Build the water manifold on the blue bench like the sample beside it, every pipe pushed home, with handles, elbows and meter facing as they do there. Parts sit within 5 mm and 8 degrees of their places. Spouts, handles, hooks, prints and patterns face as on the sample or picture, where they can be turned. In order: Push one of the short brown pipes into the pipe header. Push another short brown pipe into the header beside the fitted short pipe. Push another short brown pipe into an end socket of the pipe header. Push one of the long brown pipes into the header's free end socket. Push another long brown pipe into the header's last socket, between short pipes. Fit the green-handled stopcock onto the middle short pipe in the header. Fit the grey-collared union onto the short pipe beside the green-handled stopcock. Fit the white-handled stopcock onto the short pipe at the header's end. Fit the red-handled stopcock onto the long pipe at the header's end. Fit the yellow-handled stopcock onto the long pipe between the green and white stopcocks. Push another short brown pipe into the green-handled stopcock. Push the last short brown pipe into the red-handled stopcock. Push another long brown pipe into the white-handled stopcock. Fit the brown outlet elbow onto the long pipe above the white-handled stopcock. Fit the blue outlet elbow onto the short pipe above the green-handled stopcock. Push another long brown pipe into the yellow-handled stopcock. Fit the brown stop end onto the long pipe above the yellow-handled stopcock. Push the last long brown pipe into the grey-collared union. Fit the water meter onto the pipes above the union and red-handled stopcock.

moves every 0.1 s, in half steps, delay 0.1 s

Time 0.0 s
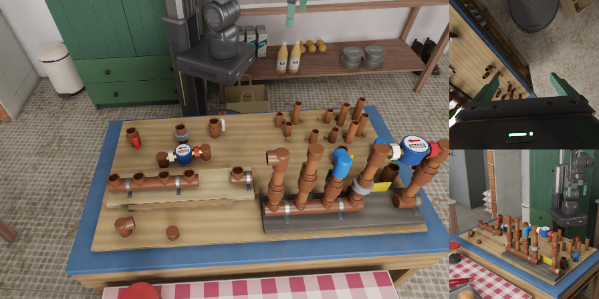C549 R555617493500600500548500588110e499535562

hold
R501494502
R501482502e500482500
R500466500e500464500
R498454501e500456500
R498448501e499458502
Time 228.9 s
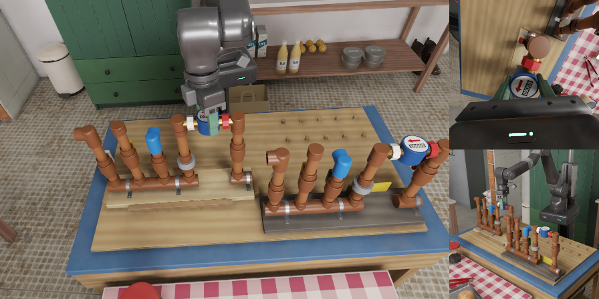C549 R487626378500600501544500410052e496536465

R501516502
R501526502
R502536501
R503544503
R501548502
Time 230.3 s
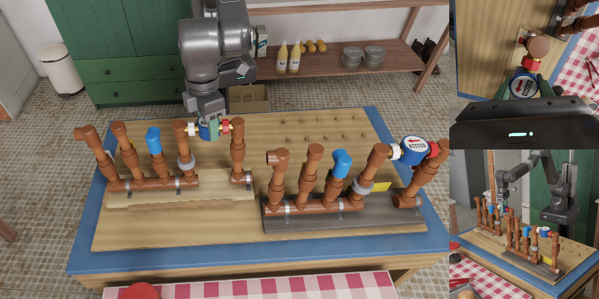C549 R487631378501600500544499410052e496537463

R501508502501500502513
R501504502
hold
hold
R501496504500500500500
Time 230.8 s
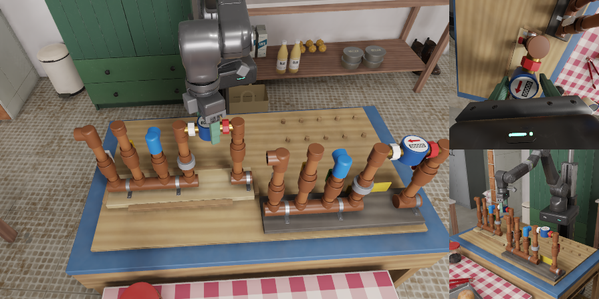C549 R487631378501600500544500410065e496537463

R501482504
R501468502
R501452502
R499442504
R500446515
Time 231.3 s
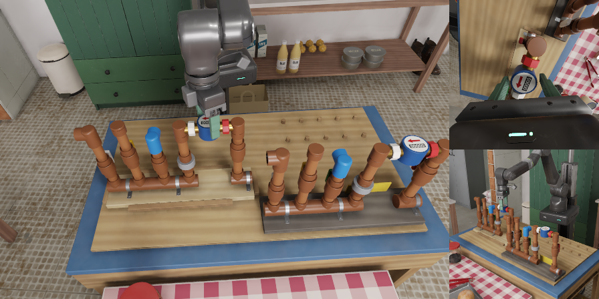C549 R487625378501600500544500410065e496536465

R500458529500500500515
R499468554
R496474580
R496478595
R496484597
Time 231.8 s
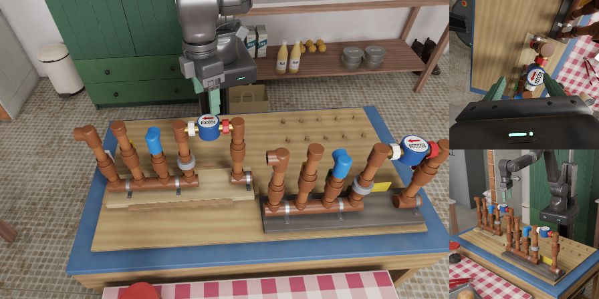C549 R487615386501600500544500410080e495528477

R497490584
R498492565
R498494544
R499496527
R499498513
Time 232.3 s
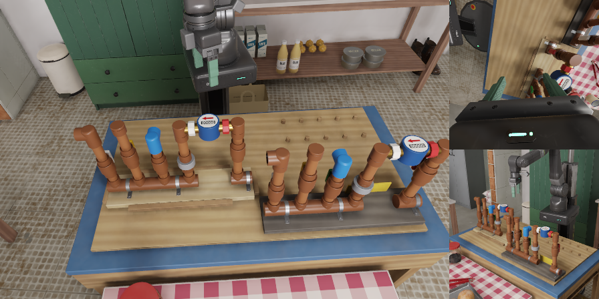C549 R486611409501600500544500410080e493521496

hold
hold
hold
R501500502
hold
R499502502
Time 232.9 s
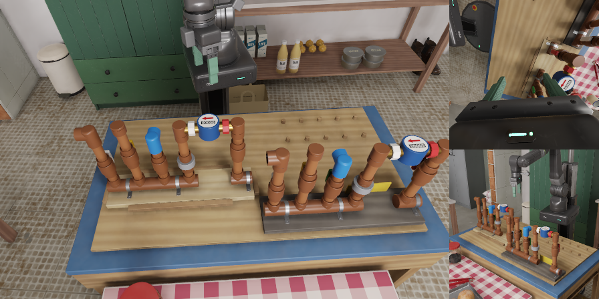C549 R485611410501600500544500410080e493521497

hold
hold
R501498502
hold
hold
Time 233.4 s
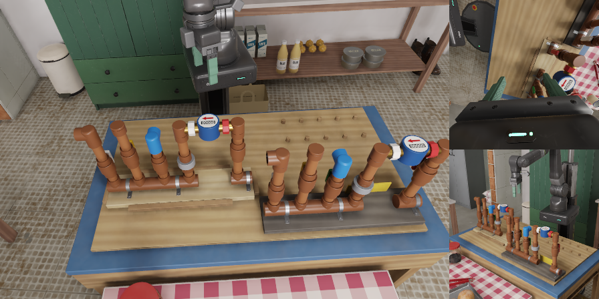C549 R485611410501600500544500410080e493521497

hold
hold
hold
hold
hold
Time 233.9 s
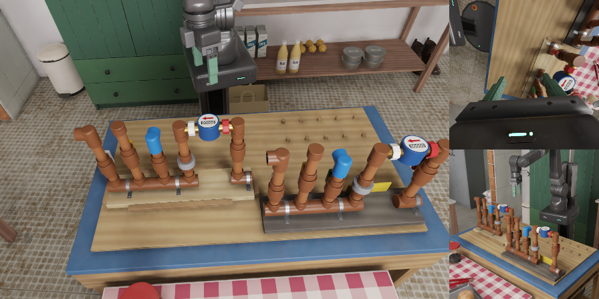C549 R485611410501600500544500410080e493521497

done
